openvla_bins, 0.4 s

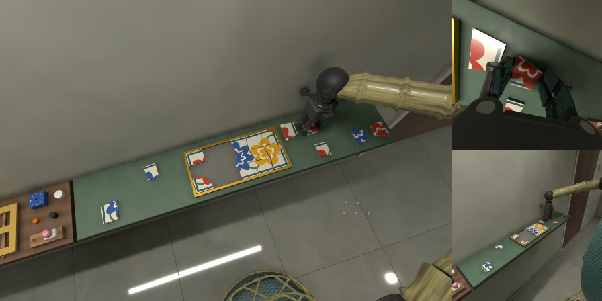R 304 -90 945, 4 41 91, 92 -36 13, 62. Base. Camera 856, -4 -41 -91

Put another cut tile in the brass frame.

128 129 128 128 128 128 112 128 128 128
